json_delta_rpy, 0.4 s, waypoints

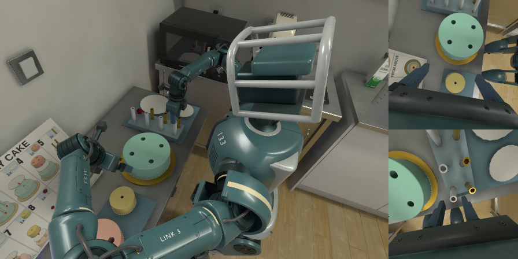R 357 -197 966, 1 -1 -100, -6 -100 1, 39. L 439 151 1033, -2 -46 -89, -100 6 -1, 110. Base. Camera 116 460 1642, 15 -67 -73, -94 -32 10

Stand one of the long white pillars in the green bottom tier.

{"right": {"position": {"x": -0.7, "y": 2.9, "z": -17.8}, "grip": 0.29}, "left": {"position": {"x": -0.1, "y": 0.2, "z": -0.2}, "rotation": {"roll": 0.1, "pitch": 0.0, "yaw": -0.1}}, "base": {"forward": -0.1, "left": 0.1, "turn_left": 0.0}}
